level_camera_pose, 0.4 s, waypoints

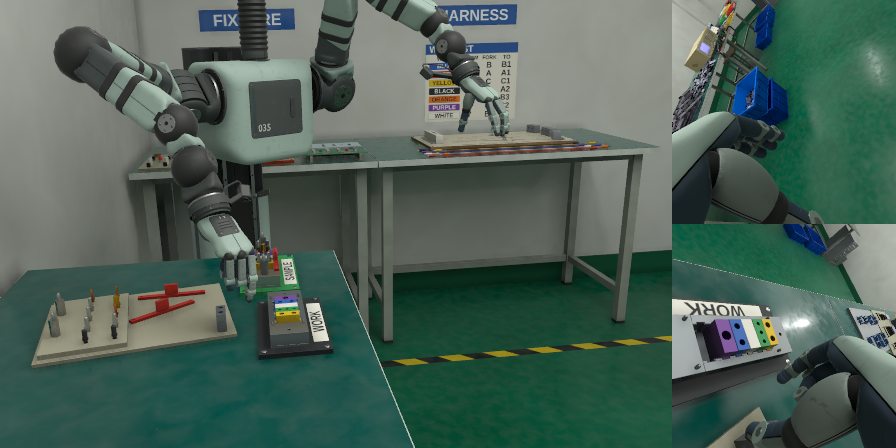R -156 350 877, 0 100 1, 61 1 -80, 27, tips 12 12 105, 13 66 105, 6 36 62, -8 34 55. L 310 180 1356, 0 100 0, -66 0 75, 81, tips 13 10 103, 18 -89 104, 3 -89 105, -11 -90 102. Base. Camera 416, -1 27 96, 100 3 0
R461588469500600501561501420027t500500500i500500500m500500500r500500500 L578545589500600500434500575081t500500500i500500500m500500500r500500500 B500500500

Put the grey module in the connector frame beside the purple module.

R454590467500600501522501402027
